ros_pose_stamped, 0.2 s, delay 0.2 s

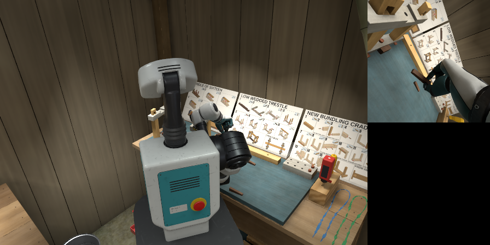R 512 -361 216, -19 -30 -94, 81 -59 2, 0, tips 15 37 124, 16 58 125, 7 45 63, -10 43 56, -22 41 51. Base. Camera -654 102 960, 87 -18 -47, -23 -97 -7
pose: {position: {x: 0.5120, y: -0.3607, z: 0.2156}, orientation: {x: 0.878, y: 0.443, z: -0.155, w: 0.092}}
gripper: {position: 0.0001}
thumb: {thumb_x: 0.0151, thumb_y: 0.0367, thumb_z: 0.1239}
index: {index_x: 0.0157, index_y: 0.0582, index_z: 0.1255}
middle: {middle_x: 0.0065, middle_y: 0.0454, middle_z: 0.0629}
ring: {ring_x: -0.0101, ring_y: 0.0433, ring_z: 0.0558}
little: {little_x: -0.0219, little_y: 0.0414, little_z: 0.0512}
base: {forward: 0.0000, left: 0.0000, turn_left: 0.000}

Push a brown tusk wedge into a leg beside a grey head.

pose: {position: {x: 0.5724, y: -0.2903, z: 0.2671}, orientation: {x: 0.917, y: 0.355, z: -0.162, w: 0.083}}
gripper: {position: 0.0000}
thumb: {thumb_x: 0.0161, thumb_y: 0.0506, thumb_z: 0.1191}
index: {index_x: 0.0180, index_y: 0.0450, index_z: 0.1206}
middle: {middle_x: 0.0065, middle_y: 0.0454, middle_z: 0.0627}
ring: {ring_x: -0.0102, ring_y: 0.0435, ring_z: 0.0555}
little: {little_x: -0.0214, little_y: 0.0407, little_z: 0.0515}
base: {forward: -0.0002, left: 0.0000, turn_left: 0.000}
